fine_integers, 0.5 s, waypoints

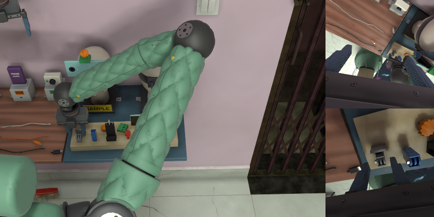R 593 -184 74, 0 0 -100, -22 -98 0, 42. L 771 -43 436, 0 0 -100, 0 -100 0, 110. Camera -385 -261 1184, 66 -18 -73, -27 -96 -1
59321,-18381,7411,31198,-3445,-36,4227,77064,-4306,43639,-31384,-3,35,11000

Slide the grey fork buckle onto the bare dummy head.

59408,-18456,4515,31207,-3434,-10,4227,77087,-4313,43619,-31395,-2,23,11000
